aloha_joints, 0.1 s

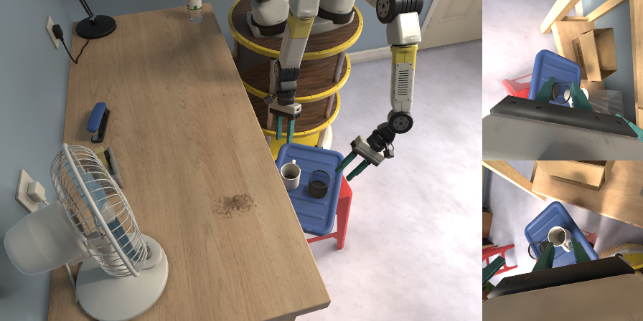R joints -6 55 -16 134 1 -30 55, 505 -203 700, 36 -8 -93, -79 -55 -26, 40. L joints -6 75 -10 75 63 41 103, 704 -41 672, 8 -60 -80, -48 -72 49, 40. Camera 1325 -568 1682, -60 14 -78, 25 97 -2
[-0.111, 1.316, -0.167, 1.303, 1.104, 0.724, 1.803, 0.36, -0.113, 0.957, -0.278, 2.343, 0.011, -0.528, 0.952, 0.36]

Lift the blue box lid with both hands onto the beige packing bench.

[-0.143, 1.377, -0.188, 1.242, 1.106, 0.665, 1.846, 0.36, -0.081, 1.094, -0.283, 2.336, -0.033, -0.742, 0.908, 0.36]
